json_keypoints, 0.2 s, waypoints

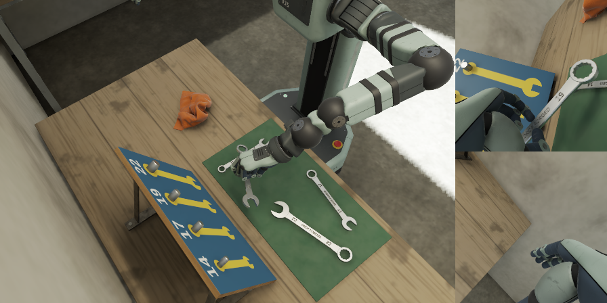R 487 -221 230, 0 0 -100, 100 0 0, 81, tips 13 -10 103, 18 89 104, 3 90 105, -11 90 102. L 579 348 66, 31 4 -95, -82 52 -25, 6, tips 15 -26 90, 16 -52 92, 5 -37 56, -8 -32 49. Base. Camera 846 706 918, -28 -45 -85, -81 58 -4
{"right": {"points": [487.5, -220.6, 349.7, 437.0, -220.5, 229.8, 537.6, -220.6, 229.6], "thumb": [12.5, -10.3, 103.3], "index": [17.7, 89.0, 104.3], "middle": [3.3, 89.6, 105.3], "ring": [-10.5, 89.9, 102.2]}, "left": {"points": [541.2, 343.5, 180.3, 568.3, 354.7, 63.2, 589.3, 341.3, 69.7], "thumb": [15.1, -25.9, 90.1], "index": [15.8, -51.7, 91.6], "middle": [5.3, -36.8, 56.0], "ring": [-8.0, -31.8, 49.5]}, "base": [0.0, 0.0, 0.000]}

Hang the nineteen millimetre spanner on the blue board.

{"right": {"points": [487.2, -220.8, 349.7, 436.8, -220.8, 229.7, 537.4, -220.8, 229.6]}, "left": {"points": [542.1, 346.3, 183.8, 581.0, 352.8, 70.0, 598.6, 347.1, 77.5], "thumb": [15.4, -34.5, 85.6], "index": [16.9, -42.8, 87.1], "middle": [5.3, -36.8, 55.9], "ring": [-8.1, -31.7, 50.1]}}
